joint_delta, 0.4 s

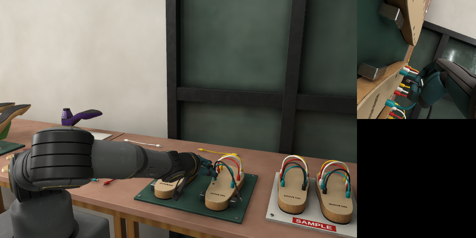R joints 128 63 80 131 -24 -13 -114, 413 -317 78, 56 -69 -46, 81 57 13, 1, tips 15 29 90, 16 46 92, 5 38 51. Torso joints 429. Base. Camera -371 -529 454, 89 38 -26, 39 -92 -1

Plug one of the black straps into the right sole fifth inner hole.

R497501494500497498498499t501513493i503488492m500500501
